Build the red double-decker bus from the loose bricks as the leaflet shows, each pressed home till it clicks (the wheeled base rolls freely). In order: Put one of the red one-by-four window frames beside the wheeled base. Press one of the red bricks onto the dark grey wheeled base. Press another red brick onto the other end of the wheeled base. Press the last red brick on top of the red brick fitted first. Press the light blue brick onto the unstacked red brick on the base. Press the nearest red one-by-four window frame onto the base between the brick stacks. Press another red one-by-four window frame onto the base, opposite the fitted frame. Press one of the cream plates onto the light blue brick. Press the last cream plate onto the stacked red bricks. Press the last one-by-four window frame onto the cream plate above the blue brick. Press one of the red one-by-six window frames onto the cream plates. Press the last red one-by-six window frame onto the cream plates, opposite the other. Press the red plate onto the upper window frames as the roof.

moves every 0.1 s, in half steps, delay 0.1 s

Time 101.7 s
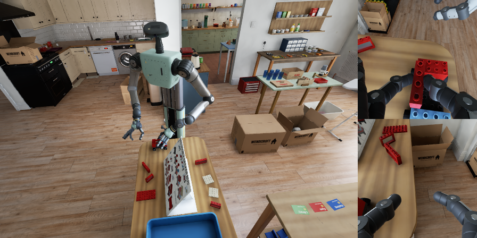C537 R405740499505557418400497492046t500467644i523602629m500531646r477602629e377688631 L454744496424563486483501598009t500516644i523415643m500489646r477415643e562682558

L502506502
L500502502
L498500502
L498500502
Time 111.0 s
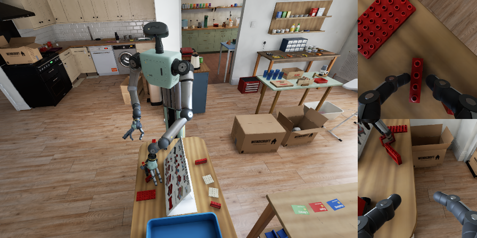C537 R405740499505557418400497492046t500467644i523602629m500531646r477602629e377688632 L442762423480594472427505568020t500521645i523397629m500483647r477397629e512678497

Lt500496500m500505500
Lt500496500m500505500
L501482504t500495498i500501501m500510496r500501501
L501458506t500485493i500506505m500524487r500505504
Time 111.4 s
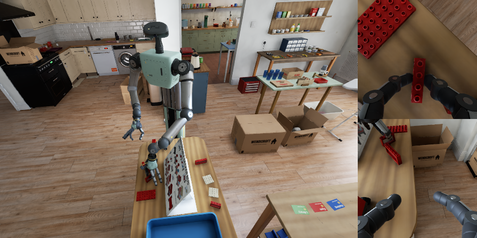C537 R405740499505557418400497492046t500467644i523602629m500531646r477602629e377688632 L442762423480594472427505568013t500517645i523397629m500487647r477397629e512678497

L502436519500504500500t500476488m500536477r500506505
L507424540500510500500t500475487i500506505m500536476r500506505
L512432563500516500500t500475487i500506505m500537476r500506505e532514523
L515448582500520498500i500506505r500506505
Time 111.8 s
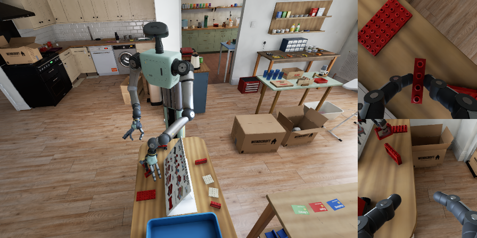C537 R405740499505557418400497492046t500467644i523602629m500531646r477602629e377688632 L442752425479594472428505569010t500516644i523402633m500489646r477402633e516680500

L514466594500522498500i500507505r500507505
L516478599500524500500t500476488i500507505r500507504
L515486601502526498500i500504503r500507504
L515490603502528498500i500504502r500507504e536508525
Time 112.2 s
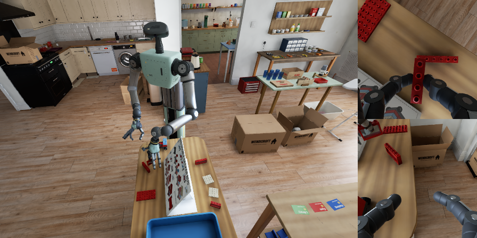C537 R405740499505557418400497492046t500467644i523602629m500531646r477602629e377688632 L445741446475594475441506581009t500515644i523410639m500489646r477410639e524685508

L513492602502528498500i500501501r500507504e543502521
L515494603502528498500r500507504e551494512
L513496602502528500500i500502501e560480495
L513498602502526500500i500501500e567468482
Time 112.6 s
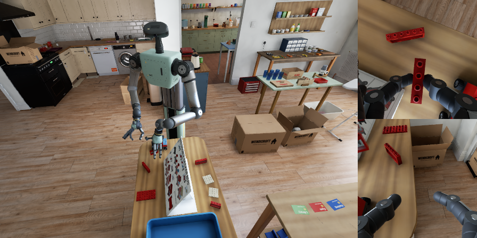C537 R405740499505557418400497492046t500467644i523602629m500531646r477602629e377688632 L448739467471594481459506591009t500515644i523412641m500489646r477418643e533686514

L515498603502526498500e555474490
L515498603502524498500i500502501r500501500e546476495
L512500606502522500500i500504502e540482504
L513500602502520500500
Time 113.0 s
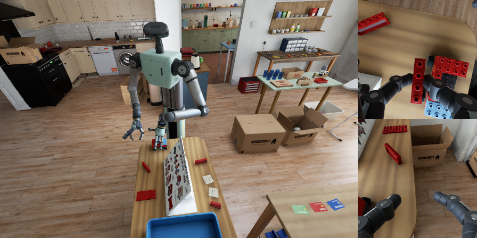C537 R405740499505557418400497492046t500467644i523602629m500531646r477602629e377688632 L451738489469594487477506597009t500515644i523414641m500489646r477421645e546680512

L512502586502516500500i500504502r500501500
L508504563500510500500
L505508536500504500500i500503501
L501512515e504508521
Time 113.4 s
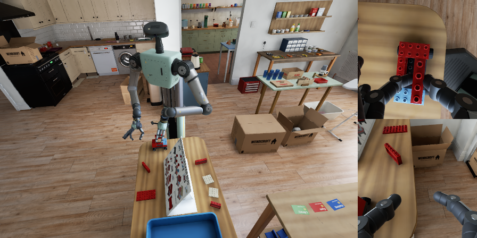C537 R405740499505557418400497492046t500467644i523602629m500531646r477602629e377688632 L453738507467594491488506599009t500515644i523418644m500489646r477422645e551679517

L502510502e501508518
Li500502501
hold
hold
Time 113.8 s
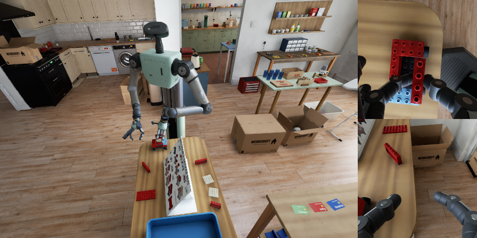C537 R405740499505557418400497492046t500467644i523602629m500531646r477602629e377688632 L453740509467594491488505599009t500515644i523421644m500489646r477422645e552681520

L496508499503500493500
L493514497505500485500e439512460
L493512495504500489500e452502462
L496510497501500494500e484494477
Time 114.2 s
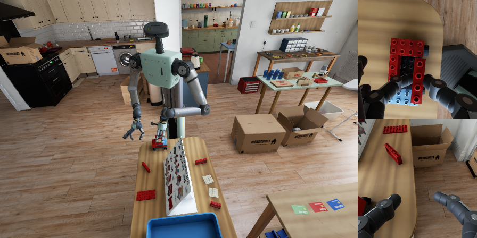C537 R405740499505557418400497492046t500467644i523602629m500531646r477602629e377688632 L453742508472596493489504599009t500515644i523422645m500489646r477422645e546682516

L502506502
L503504505
L501502504
L498500502
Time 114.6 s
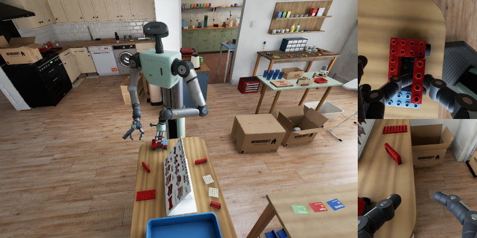C537 R405740499505557418400497492046t500467644i523602629m500531646r477602629e377688632 L452744508474596494489503599009t500515644i523422645m500489646r477422645e545681514

L496500499
L498502502500500502500
L500502502499500504500
L504504503501500506500
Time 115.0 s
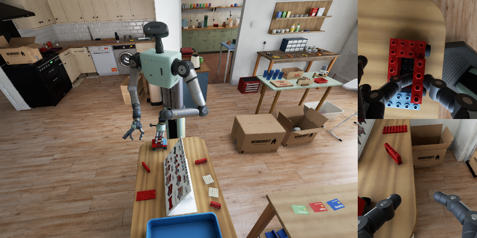C537 R405740499505557418400497492046t500467644i523602629m500531646r477602629e377688632 L452744508474596494489503599009t500515644i523422645m500489646r477422645e545681514

L504508503500500508500
L506512503498500510500e537496532
L504514503498500510500e534498533
L504518501498500508500
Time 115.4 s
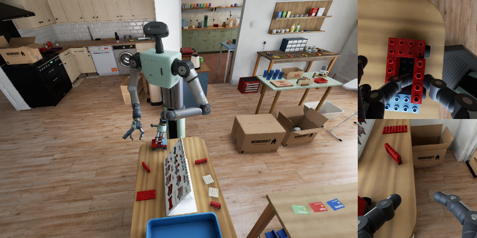C537 R405740499505557418400497492046t500467644i523602629m500531646r477602629e377688632 L452746508470595494488503599009t500515644i523422645m500489646r477422645e551681518

L502520500
L502518500
L502510502
hold
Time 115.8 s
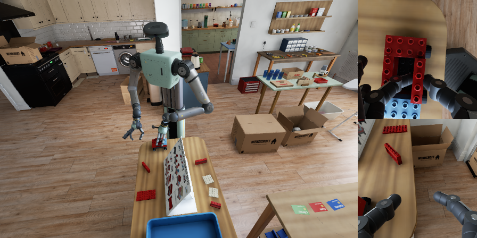C537 R405740499505557418400497492046t500467644i523602629m500531646r477602629e377688632 L453751508466594493488503599009t500515644i523422645m500489646r477422645e555680522

hold
hold
L500502502
hold
L500502502
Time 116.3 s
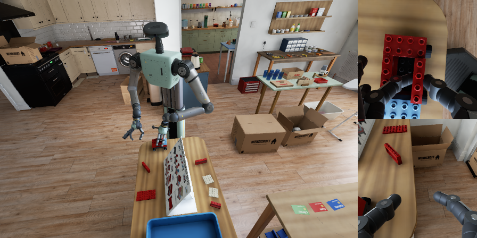C537 R405740499505557418400497492046t500467644i523602629m500531646r477602629e377688632 L453751508466594493488503599009t500515644i523422645m500489646r477422645e555680522

L500502502
L500504502
L502504502
hold
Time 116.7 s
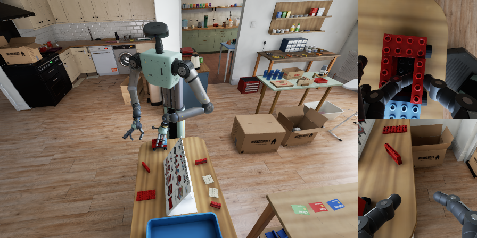C537 R405740499505557418400497492046t500467644i523602629m500531646r477602629e377688632 L453752508466594493488503599009t500515644i523422645m500489646r477422645e555680522

hold
hold
L500506500
L502510500502500498500
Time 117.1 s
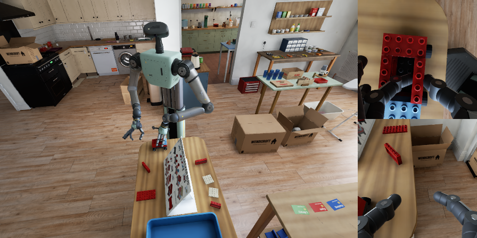C537 R405740499505557418400497492046t500467644i523602629m500531646r477602629e377688632 L453752508466594493488503599009t500515644i523422645m500489646r477422645e555680523

L504514503
L502516500502500498500
hold
Lm500527483
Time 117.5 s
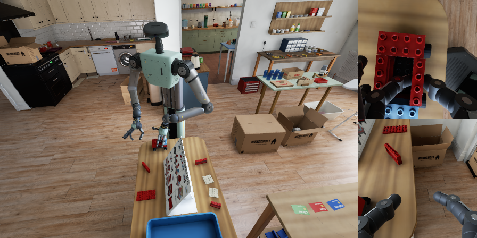C537 R405740499505557418400497492046t500467644i523602629m500531646r477602629e377688632 L453755508467594495488501599000t500511642i523422645m500497642r477422645e555680523

L500492500
L500486502498500500500
L498488502
Lt500485493i500501500m500521488r500501501
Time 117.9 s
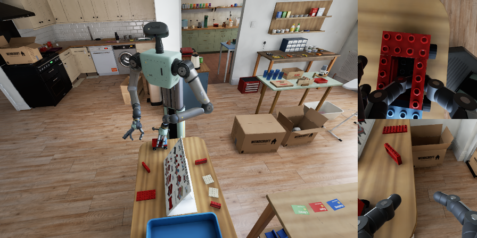C537 R405740499505557418400497492046t500467644i523602629m500531646r477602629e377688632 L453754508467594495488502599000t500510642i523422645m500497643r477422645e554681522

Lt500491496i500503501m500513494r500503501
Lt500494498i500502501m500508497r500502501
Lr500501500
Li500499500m500509496r500499500
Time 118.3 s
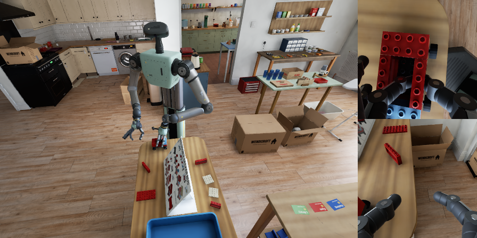C537 R405740499505557418400497492046t500467644i523602629m500531646r477602629e377688632 L453754508467594495488502599000t500511642i523424646m500496644r477424646e554681522

L500498502496498499500
L497498504486496499500t500491497i500499499m500511495r500499500
L497498506478496498500
L501500506t500490496i500499499m500513494r500499499
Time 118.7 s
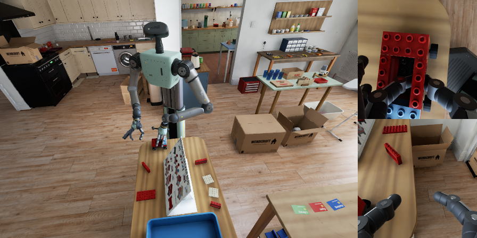C537 R405740499505557418400497492046t500467644i523602629m500531646r477602629e377688632 L452754508467594490487506599000t500511643i523423646m500496644r477423646e555681524

L503504505494500499500t500488494m500517491
L502506500t500492497m500512495
L500504500m500511495
L500504500
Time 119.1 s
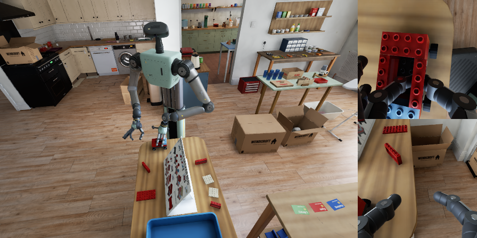C537 R405740499505557418400497492046t500467644i523602629m500531646r477602629e377688632 L453754508469593483487513598000t500510643i523423645m500496644r477423645e556680524

hold
L502502502
hold
hold
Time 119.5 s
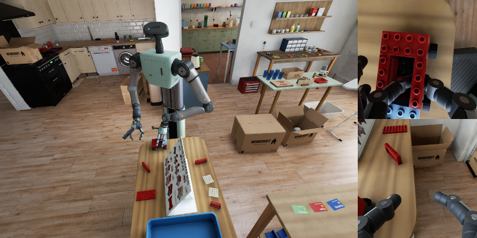C537 R405740499505557418400497492046t500467644i523602629m500531646r477602629e377688632 L453755508469593483487513598000t500511643i523423645m500495644r477422645e556680524

hold
L502502500502498500500
L502508500506498501500
L502510502506500499500
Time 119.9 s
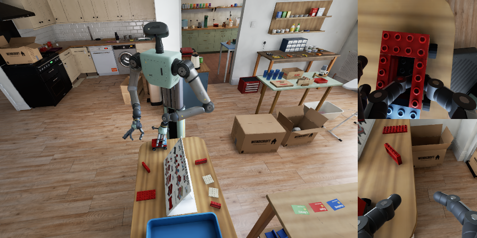C537 R405740499505557418400497492046t500467644i523602629m500531646r477602629e377688632 L453756508469594484486513598000t500511643i523423645m500495644r477422645e556680525

L504510501506500499500t500491496m500513494
L504510501t500489494m500517491
Lt500487493m500521488
L502502502t500485492m500524486
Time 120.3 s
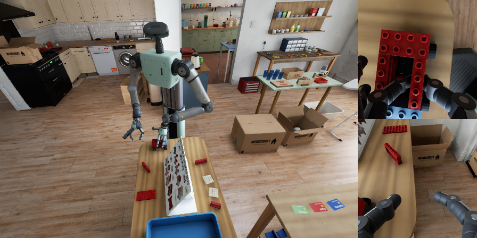C537 R405740499505557418400497492046t500467644i523602629m500531646r477602629e377688632 L453757508468594487486508599000t500509642i523423645m500495644r477422645e556681525

L500496502498500498500t500483491m500527483
L498496502t500481489m500530480
L498496502
Lt500480489m500530480
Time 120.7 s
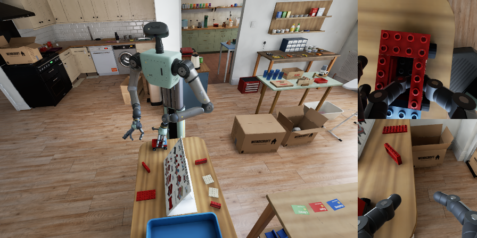C537 R405740499505557418400497492046t500467644i523602629m500531646r477602629e377688631 L453756508469594487486509599000t500509642i523423645m500496644r477422645e555681525

hold
L502498502
Lt500485492m500524486
Lt500495498m500509496
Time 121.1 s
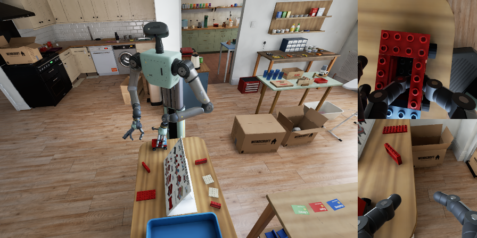C537 R405740499505557418400497492046t500467644i523602629m500531646r477602629e377688632 L453756508469594487486509599000t500509642i523423645m500496644r477422645e555681525

L500496502t500501500m500501500
Lm500499500
Lt500501499
Lm500500499
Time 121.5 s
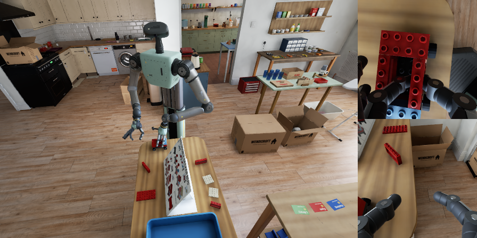C537 R405740499505557418400497492046t500467644i523602629m500531646r477602629e377688632 L453756508469594487486509599000t500511643i523423645m500494645r477422645e555681525

Lt500503500i500498499m500497499r500498499
Lt500509501i500491495m500490500r500491495
Lt500515502i500486493m500483501r500486493
Lt500517502i500482489m500486502r500482489
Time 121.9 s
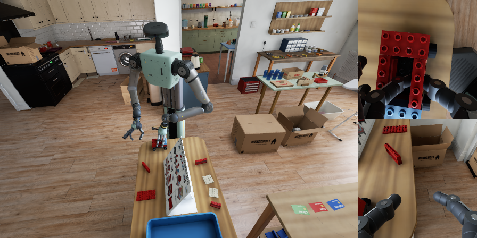C537 R405740499505557418400497492046t500467644i523602629m500531646r477602629e377688632 L453756508469594487486509599006t500514642i523421644m500491644r477420644e555681525

Lt500510502i500485490m500489502r500486491
Lt500503501i500489492m500493501r500489492
Lt500498501i500493495m500494501r500493494
Li500495496r500495496
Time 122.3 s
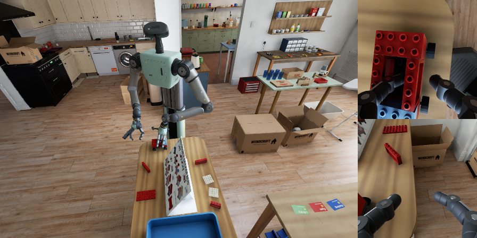C537 R405740499505557418400497492046t500467644i523602629m500531646r477602629e377688632 L453756508469594487486509599032t500527645i523402633m500477646r477402633e555681525

L500496500t500498500m500497501
L500494500m500499501
L500488502i500498498
L502466502m500501500
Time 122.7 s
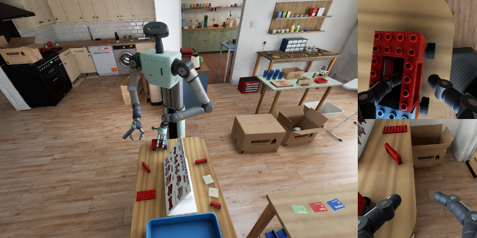C537 R405740499505557418400497492046t500467644i523602629m500531646r477602629e377688632 L453755508469594487486509599033t500525645i523399631m500474647r477397629e555681525

L501448506502502500500m500501500e491502494
L502460521512506502500m500502500e483508495
L503486535522508502500e478510498
L503504529518506499500
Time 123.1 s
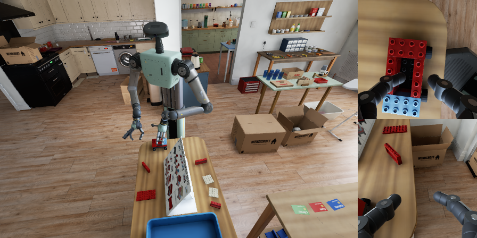C537 R405740499505557418400497492046t500467644i523602629m500531646r477602629e377688632 L452747510468594491488506599032t500524645i523399631m500475647r477397629e553682525

L502512513m500501499
L501514506
L503512507
L505516507
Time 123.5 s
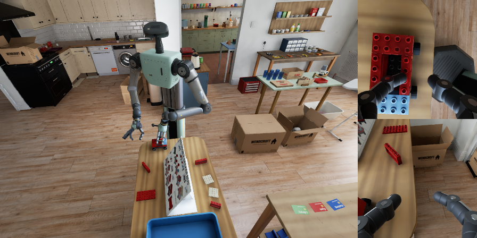C537 R405740499505557418400497492046t500467644i523602629m500531646r477602629e377688632 L453749514467595499490498599030t500524645i523399631m500477646r477397629e552683525

L505518507m500500501
L505518507
L505514507m500500503
L503510507m500500504
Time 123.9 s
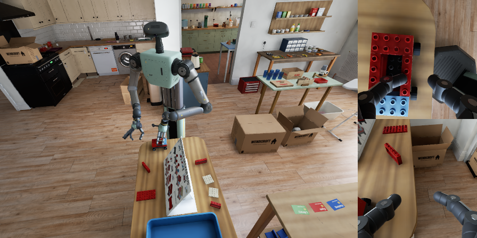C537 R405740499505557418400497492046t500467644i523602629m500531646r477602629e377688631 L453749514467594498490499599030t500524645i523399631m500478644r477397629e553682526

L501502506
L499496506
L499492504
L500494502m500501501
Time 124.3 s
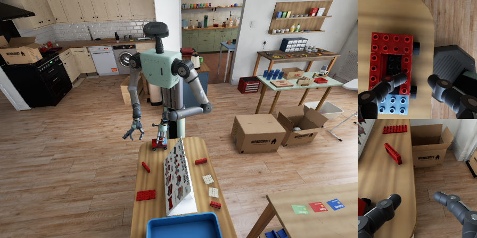C537 R405740499505557418400497492046t500467644i523602629m500531646r477602629e377688631 L453749514467595498490499600030t500524645i523399631m500477647r477397629e552683525

L500496502
Lm500500499
hold
hold
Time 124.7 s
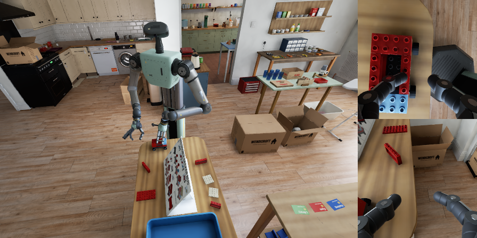C537 R405740499505557418400497492046t500467644i523602629m500531646r477602629e377688632 L453748514468595499490498599030t500524645i523399631m500478647r477397629e551683525

L499496506m500500499
L497496507498498502500
L497502506
L499508504498500500500
L502510502
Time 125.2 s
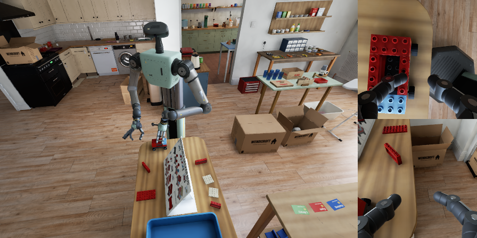C537 R405740499505557418400497492046t500467644i523602629m500531646r477602629e377688632 L452748515467594498489498599029t500524645i523399631m500478647r477397629e552683526

L502510502
L504512503
L504516503m500498501
L504518501m500496502
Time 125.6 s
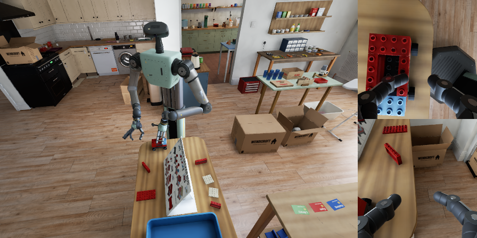C537 R405740499505557418400497492046t500467644i523602629m500531646r477602629e377688632 L452749515467594497490499599027t500524645i523399631m500480645r477397629e552683527

L506520501m500494503
Lm500493504
Lm500491506
L504510503m500489506
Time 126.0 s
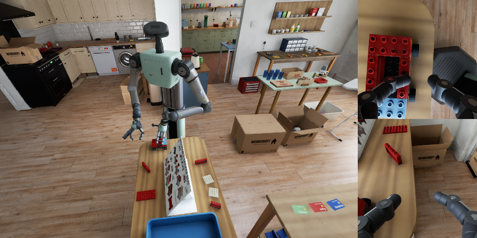C537 R405740499505557418400497492046t500467644i523602629m500531646r477602629e377688631 L452750515467594496490500599024t500524645i523399631m500483643r477397629e553683527

L504502503m500488507
L502496502m500487506
L500490500m500487505
L500492498m500488503
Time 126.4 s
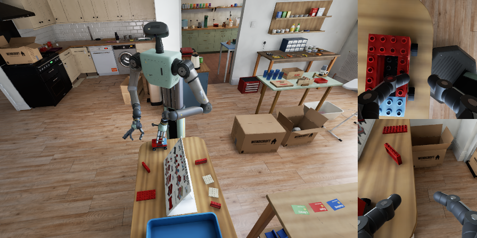C537 R405740499505557418400497492046t500467644i523602629m500531646r477602629e377688631 L452749515467594497490500599027t500524645i523399630m500480647r477397629e552683527

Lm500491502
hold
Lm500496500
Lm500498499
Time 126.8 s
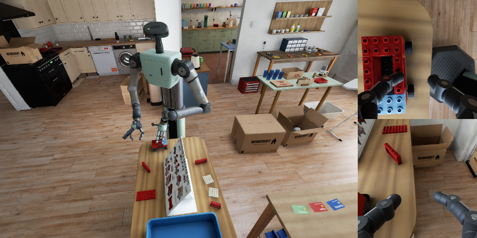C537 R405740499505557418400497492046t500467644i523602629m500531646r477602629e377688632 L452748515467594498490499599035t500524645i523399630m500473649r477397629e552683526

L500498500m500499499
L502486500m500501499
L502472502m500504498
L501462504m500505498
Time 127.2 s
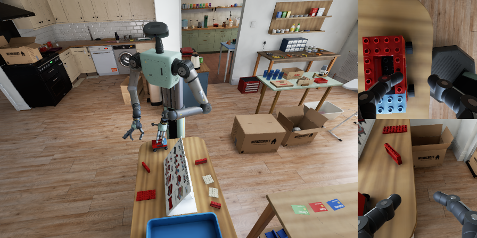C537 R405740499505557418400497492046t500467644i523602629m500531646r477602629e377688632 L452747515467594498490499599036t500524645i523399630m500471648r477397629e551683526

L501458504m500505499e484494464
L500464502e486488455
L502474502m500502500e489488461
L502486502
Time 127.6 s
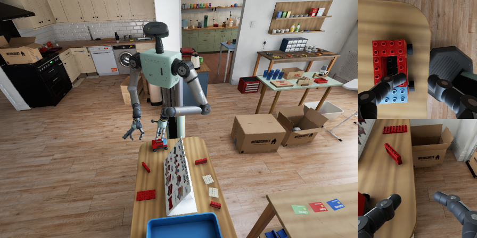C537 R405740499505557418400497492046t500467644i523602629m500531646r477602629e377688632 L452738515467594497490499599031t500524645i523399630m500477647r477397629e549682519

L502494502
hold
hold
hold
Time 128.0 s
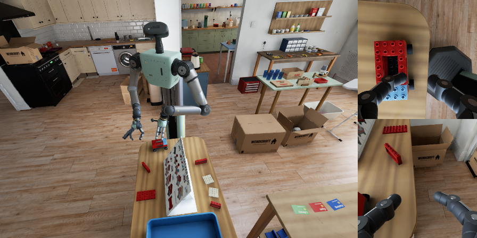C537 R405740499505557418400497492046t500467644i523602629m500531646r477602629e377688632 L452737515467594497490499599030t500524645i523399630m500477647r477397629e548681517

Lt500507503m500493502
Lt500522505m500476504
Lt500541503m500459502
Lt500542499m500456498
